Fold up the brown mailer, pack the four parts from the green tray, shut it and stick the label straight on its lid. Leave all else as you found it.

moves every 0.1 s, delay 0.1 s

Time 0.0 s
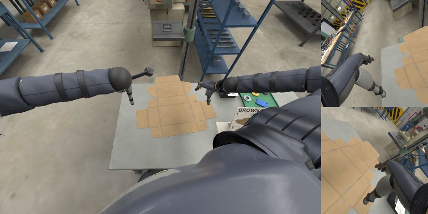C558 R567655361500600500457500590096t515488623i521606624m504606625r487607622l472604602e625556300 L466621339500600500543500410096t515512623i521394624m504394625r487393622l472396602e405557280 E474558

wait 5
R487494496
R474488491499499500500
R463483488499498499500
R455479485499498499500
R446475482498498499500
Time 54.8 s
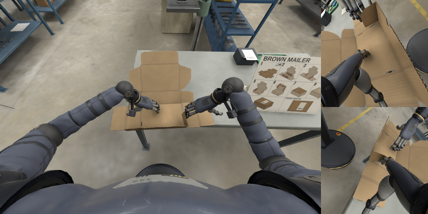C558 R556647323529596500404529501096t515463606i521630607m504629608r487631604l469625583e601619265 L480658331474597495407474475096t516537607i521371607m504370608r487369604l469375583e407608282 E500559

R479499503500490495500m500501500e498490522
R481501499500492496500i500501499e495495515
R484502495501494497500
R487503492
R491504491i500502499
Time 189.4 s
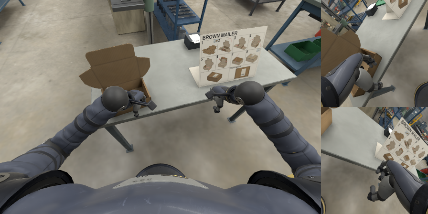C558 R565628328500600493500507600026t516519607i516575608m506544575r490540566l479539559e618609254 L480628322498600493479493402057t515489624i524418625m506417625r490460566l479461559e411618273 E500559

B463503424
B464503426
B466502430
B468502435
B471502440
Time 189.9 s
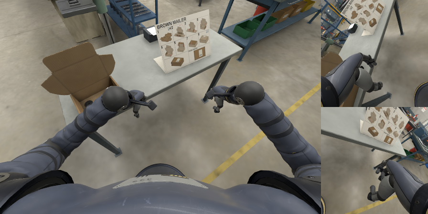C558 R565628328500600493500507600026t516519607i516575608m506544575r490540566l479539559e618609254 L480628322498600493479493402057t515489624i524418625m506417625r490460566l479461559e411618273 E500559

B475502448
B479501458
B484501468
R498500501 L498501501 B489501477
B494501487
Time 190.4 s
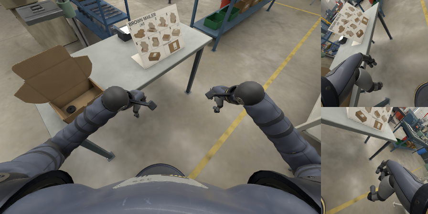C558 R565628328500600494500506600026t516519607i516575608m506544575r490540566l479539559e618609255 L480628322498600493479493402057t515489624i524418625m506417625r490460566l479461559e411618273 E500559

B499501495
R499500502 L499500501 B505501495
B511500490
B517500483
B522500478
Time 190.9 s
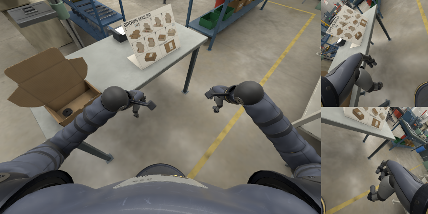C558 R565627328500600494500506600026t516519607i516575608m506544575r490540566l479539559e618609255 L480628322498600493479493402057t515489624i524418625m506417625r490460566l479461559e411618273 E500559

R501501501 B527500472
B533499467
L501500501 B538499462
R501501501 B543499459
B548498455
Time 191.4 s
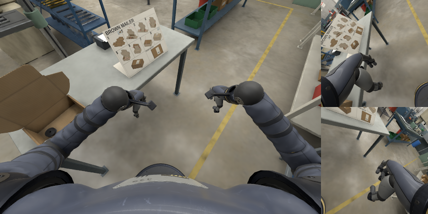C558 R565628328500600494500506600026t516519607i516575608m506544575r490540566l479539559e618609255 L480628322498600493479493402057t515489624i524418625m506417625r490460566l479461559e411618273 E500559

B552498450
B556497448
B560497444
B563496442
B565496440
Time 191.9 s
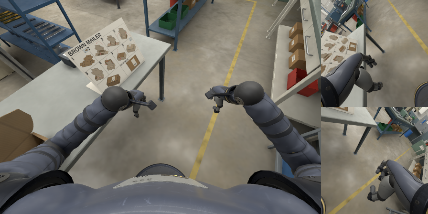C558 R565628328500600493500507600026t516519607i516575608m506544575r490540566l479539559e619609254 L480628322498600493479493402057t515489624i524418625m506417625r490460566l479461559e412618273 E500559

R501500500 B568495439
B570495437
B571495437
B572495438
B574495437
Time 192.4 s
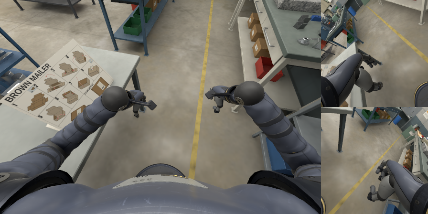C558 R565628328500600493500507600026t516519607i516575608m506544575r490540566l479539559e619609254 L480628322498600493479493402057t515489624i524418625m506417625r490460566l479461559e412618273 E500559

B574495436
B573495437
B572495438
R501500499 B570495439
B569495440
